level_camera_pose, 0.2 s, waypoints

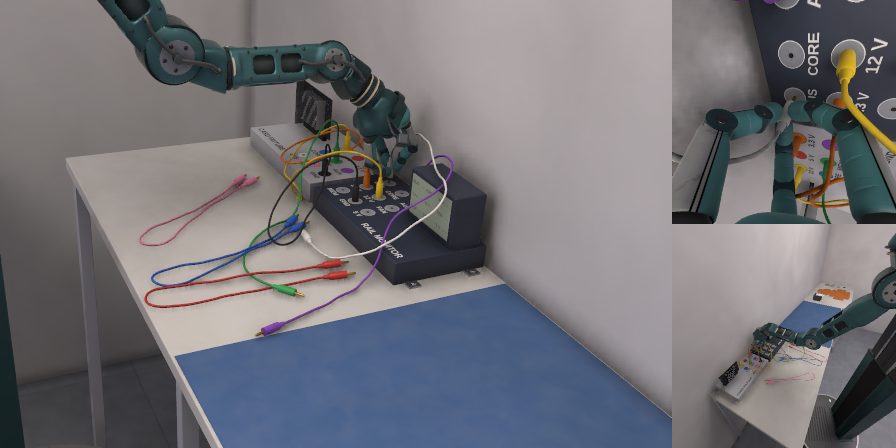R 137 602 1443, 25 92 30, -96 20 19, 7, tips 0 -10 151, 12 7 151, -10 6 151. Base. Camera 677, 3 45 89, 100 -6 0
R534650611525592530404520519007t500500500i500500500m500500500 B500500500

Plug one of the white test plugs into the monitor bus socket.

R534652611525592530404520519000t500514492i483490490m518489488
